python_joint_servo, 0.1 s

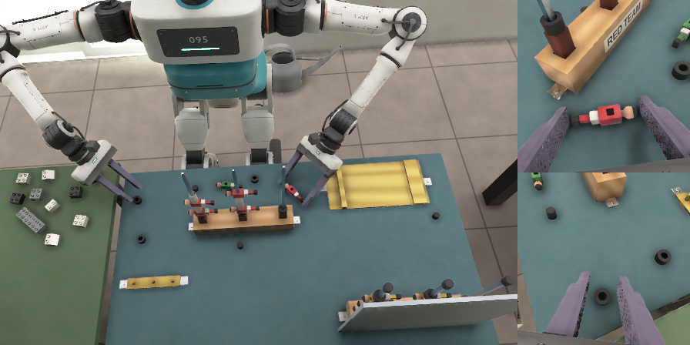R joints 103 80 -126 119 -76 35 -38, 420 -238 763, 28 55 -79, 89 -46 0, 37. L joints 89 84 -127 123 -103 14 -12, 411 244 719, 47 -53 -70, -75 -66 0, 92. Torso joints 250. Base. Camera 943 182 1835, -47 -3 -88, 1 100 -4
right.servo_j([1.798, 1.395, -2.197, 2.076, -1.319, 0.618, -0.659])
right.gripper.move(0.037)
left.servo_j([1.553, 1.471, -2.208, 2.147, -1.803, 0.251, -0.204])
left.gripper.move(0.092)
torso.move(0.250)
base.move(0.000, 0.000, 0.000)

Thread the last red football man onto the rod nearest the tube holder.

left.servo_j([1.557, 1.469, -2.207, 2.145, -1.783, 0.262, -0.214])
left.gripper.move(0.052)
